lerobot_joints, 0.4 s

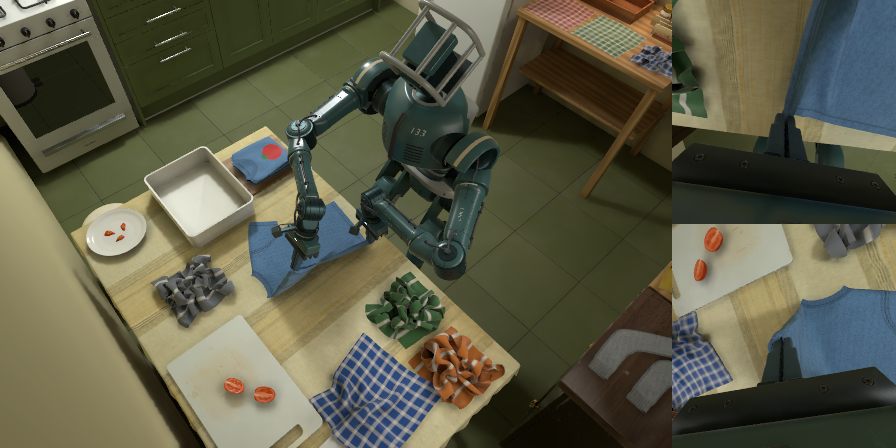R joints 84 -2 -82 62 63 -79 71, 589 83 925, 39 10 -92, -8 -99 -14, 2. L joints 82 36 -100 128 77 -84 90, 307 101 832, -1 2 -100, -7 -100 -2, 3. Torso joints 348. Base. Camera 952 732 2180, -36 -45 -82, -79 61 1
{"right_j1.pos": 84.4, "right_j2.pos": -2.4, "right_j3.pos": -82.1, "right_j4.pos": 62.0, "right_j5.pos": 62.9, "right_j6.pos": -79.3, "right_j7.pos": 70.8, "right_grip.pos": 2, "left_j1.pos": 81.9, "left_j2.pos": 35.7, "left_j3.pos": -99.7, "left_j4.pos": 128.1, "left_j5.pos": 76.5, "left_j6.pos": -84.0, "left_j7.pos": 89.7, "left_grip.pos": 2, "t1.pos": 347.8, "forward.pos": 0.0, "left.pos": 0.0, "turn_left.pos": 0.0}

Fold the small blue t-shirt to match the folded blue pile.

{"right_j1.pos": 84.0, "right_j2.pos": -3.7, "right_j3.pos": -82.5, "right_j4.pos": 60.4, "right_j5.pos": 62.7, "right_j6.pos": -78.4, "right_j7.pos": 70.8, "right_grip.pos": 3, "left_j1.pos": 81.1, "left_j2.pos": 36.9, "left_j3.pos": -100.5, "left_j4.pos": 128.2, "left_j5.pos": 75.2, "left_j6.pos": -83.4, "left_j7.pos": 89.0, "left_grip.pos": 3, "t1.pos": 347.1, "forward.pos": -0.2, "left.pos": -0.1, "turn_left.pos": 0.0}
